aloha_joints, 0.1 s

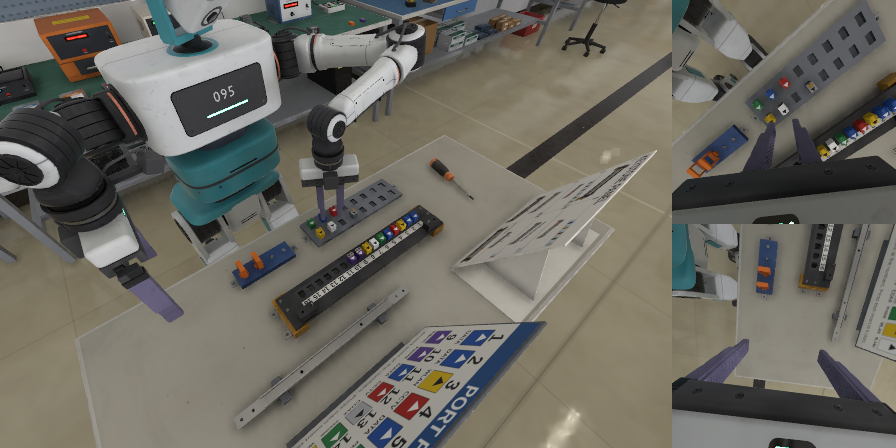R joints 121 67 -98 118 -70 102 -31, 365 -298 248, 0 0 -100, 99 -12 0, 128. L joints 100 33 -102 121 -87 80 49, 357 98 99, 1 0 -100, 61 79 1, 32. Torso joints 343. Base. Camera 750 -260 679, -47 45 -76, 70 71 -1
[1.741, 0.571, -1.782, 2.106, -1.517, 1.396, 0.862, 0.25, 2.107, 1.161, -1.711, 2.055, -1.215, 1.783, -0.533, 1.00, 0.343, 0.000, 0.000, 0.000]

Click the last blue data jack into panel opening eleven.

[1.735, 0.604, -1.778, 2.188, -1.530, 1.402, 0.511, 0.25, 2.104, 1.162, -1.712, 2.058, -1.218, 1.780, -0.532, 1.00, 0.344, 0.000, 0.000, 0.000]
